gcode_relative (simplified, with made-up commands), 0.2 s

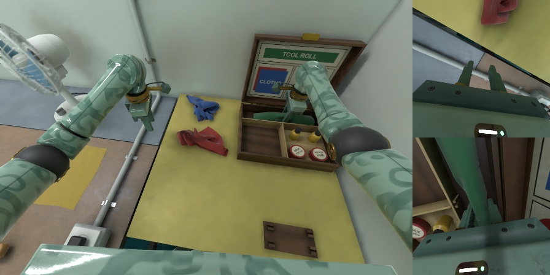R 647 -310 814, 6 0 -100, 99 -9 6, 29. L 527 226 878, -1 0 -100, -99 -16 1, 35. Base. Head 3 54. Camera 152 4 1330, 58 3 -81, 5 -100 0

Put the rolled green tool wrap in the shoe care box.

T1 G91 G1 X1.2 Y0.2 Z-2.6 A0.0 B0.0 C0.0 S23.3
